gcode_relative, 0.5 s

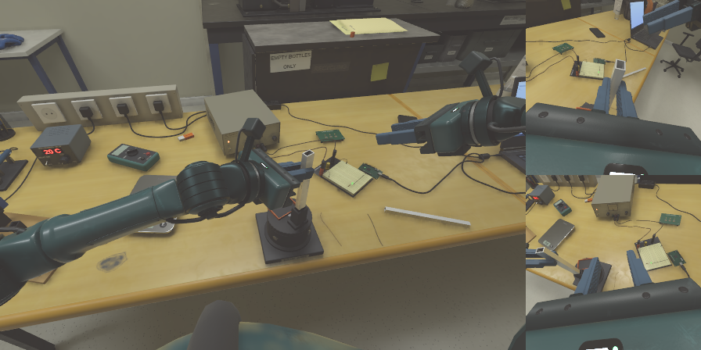R 470 -313 1073, 71 41 -57, 50 -86 0, 43. L 450 -142 1020, 43 -84 -33, -89 -45 1, 12. Base. Head -9 43. Camera 111 -12 1339, 72 -11 -68, -15 -99 0

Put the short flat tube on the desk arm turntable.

T2 G91 G1 X-0.1 Y-0.4 Z-10.6 A0.0 B0.0 C0.0 S0.1
